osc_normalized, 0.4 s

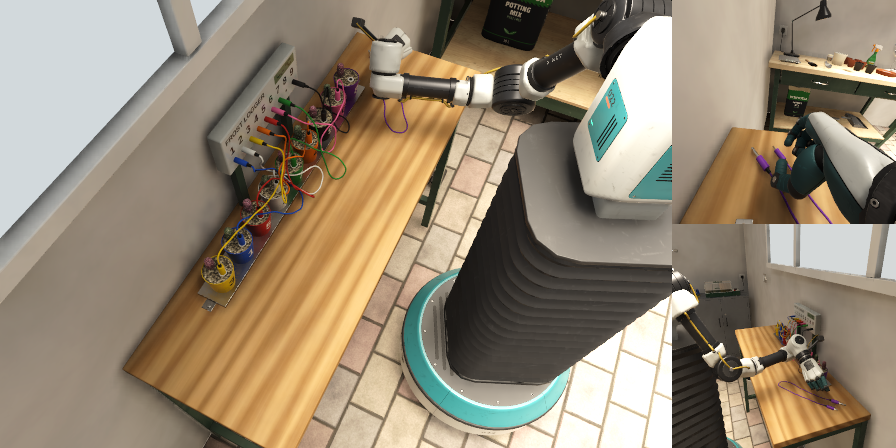R 406 -559 67, 28 -44 -85, -63 -76 19, 11, tips 18 29 106, 17 66 108, 6 43 74, -10 40 66, -21 39 59. Base. Camera 469 579 1064, 3 -51 -86, -100 -5 -1

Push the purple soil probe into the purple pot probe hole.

[0.046, -0.012, -0.190, 0.230, -0.110, -0.040, 0.78, 0.000, 0.000, 0.000, 0.000, 0.000, 0.000, 0.000, 0.000, 0.000, 0.000, 0.000, 0.000, 0.000, 0.000, 0.000, 0.000, 0.000, 0.000]
